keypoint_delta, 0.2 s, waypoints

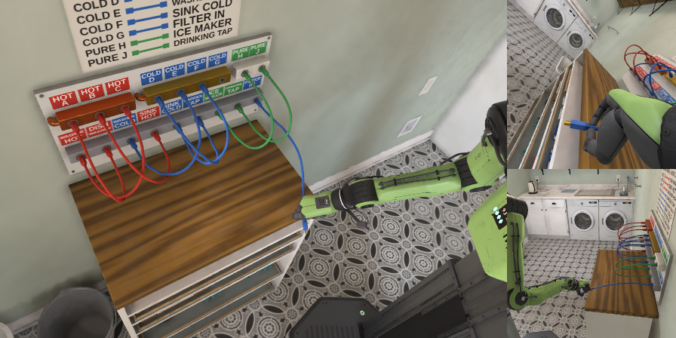R 286 1027 587, -18 96 23, -97 -14 -18, 0, tips 18 36 106, 19 53 108, 7 44 63, -10 42 56. Base. Camera 1904, 10 80 59, 99 -13 0

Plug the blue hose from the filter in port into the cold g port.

R499499500501499500501499500t501513494i503488493m500500500r500500500
